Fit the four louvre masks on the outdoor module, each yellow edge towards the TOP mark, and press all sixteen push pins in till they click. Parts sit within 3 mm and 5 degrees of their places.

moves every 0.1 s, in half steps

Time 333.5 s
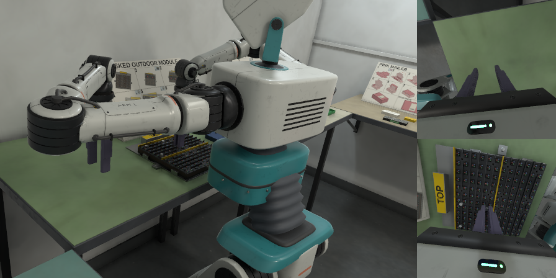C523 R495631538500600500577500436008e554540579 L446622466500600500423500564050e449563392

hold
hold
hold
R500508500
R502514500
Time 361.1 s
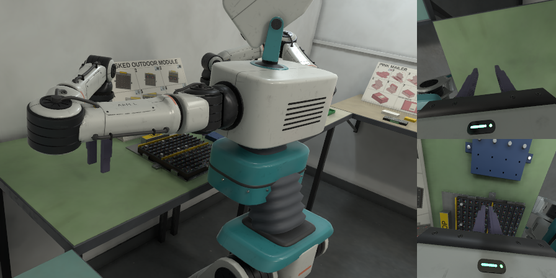C523 R515626561500600500577500436008e582538592 L446622466500600500423500564050e449563392

R487514496
R498512500
hold
hold
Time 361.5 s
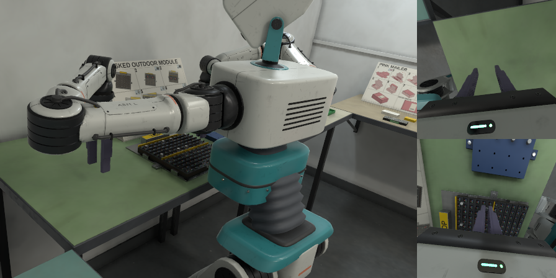C523 R515628561500600500577500436008e580540592 L446622466500600500423500564050e449563392

hold
R500504502
R502508502
R502510500e496496497
R500508500e496496497
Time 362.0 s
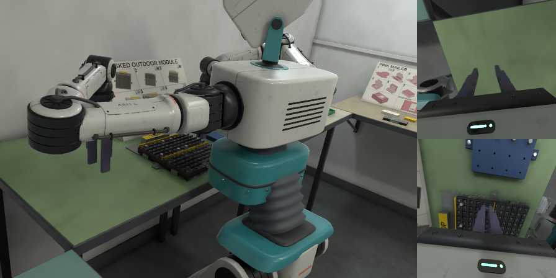C523 R515630561500600500577500436008e580540592 L446622466500600500423500564050e449563391

R500508500
R500510500
hold
hold
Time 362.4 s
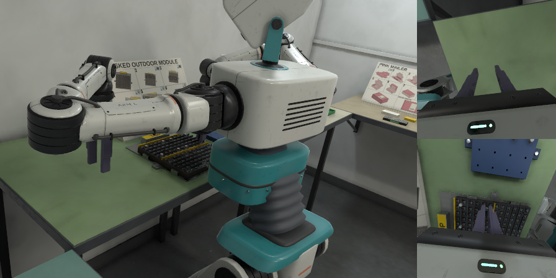C523 R515631562500600500577500436008e579540592 L446622466500600500423500564050e449563392

R500502500
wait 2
R500508500
R500512500
R500516500
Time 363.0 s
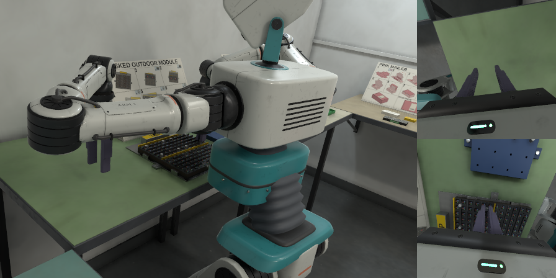C523 R515632561500600500577500436008e579541593 L446622466500600500423500564050e449563391

R500518500
R500520500
R500520500
hold
hold
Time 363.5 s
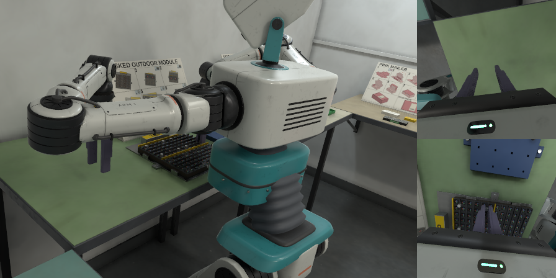C523 R515634561500600500577500436008e578542593 L446622466500600500423500564050e449563392

R502506500
R502500500500498500510
R502498500500498498504
hold
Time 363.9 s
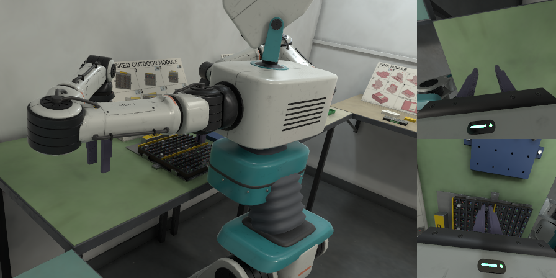C523 R515634561501600500577499436016e578542593 L446622466500600500423500564050e449563391

hold
hold
hold
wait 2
R507482505
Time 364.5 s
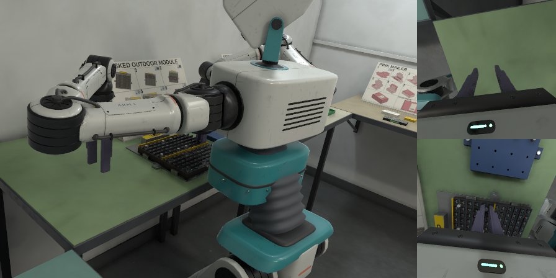C523 R515634561501600500577500436012e578541593 L446622466500600500423500564050e449563392

R520466515500500502506
R545470536
R568482554
R579494560e596504508
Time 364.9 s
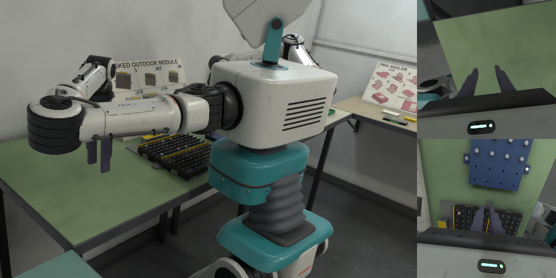C523 R524628569499600500577501436018e592540595 L446622466500600500423500564050e449563391

R581498562500500498500
R581500562
R579504560
R574512557
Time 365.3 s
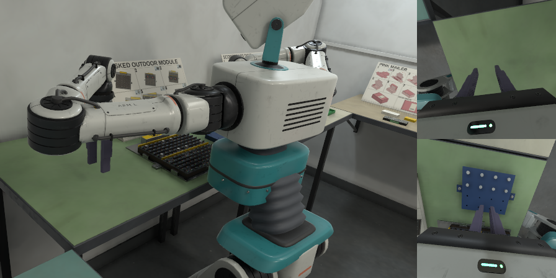C523 R542628583499600500577500436018e615544595 L446622466500600500423500564050e449563391

R563522549e563524488
R539530531e534516493
R516530515e508512499
R505524505e498508502
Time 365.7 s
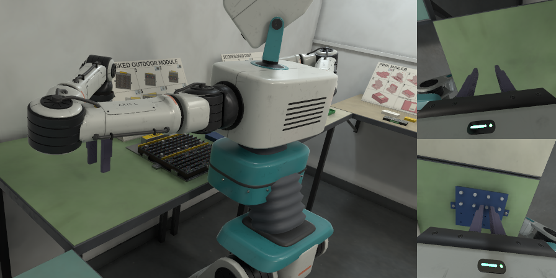C523 R551634590500600500577500437018e624549593 L446622466500600500423500564050e449563391

R502514500e496504501
hold
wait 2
R500500500500500500482
hold
